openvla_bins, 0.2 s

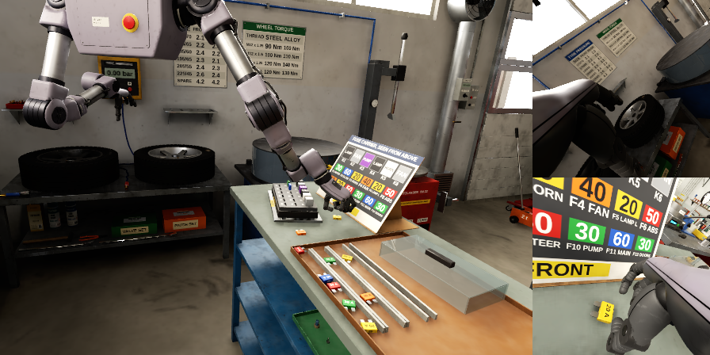R 266 130 1253, 2 92 39, 94 12 -33, 22, tips 15 20 108, 23 72 109, 5 43 74, -11 40 66, -27 38 59. L -627 -297 1521, -4 70 72, -28 68 -68, 96, tips 15 12 123, 26 -105 124, 5 -106 125, -16 -106 122, -40 -102 103. Base. Camera 508, 5 -95 -29

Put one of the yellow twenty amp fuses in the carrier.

126 131 125 156 130 121 59 128 128 128 128 128 128 128 128 128 128 128 128 128 128 128 128 128 128 128 128 128 255 128 128 128 128 128 128 128 128 128 128 128 128 128 128 128 128 128 128
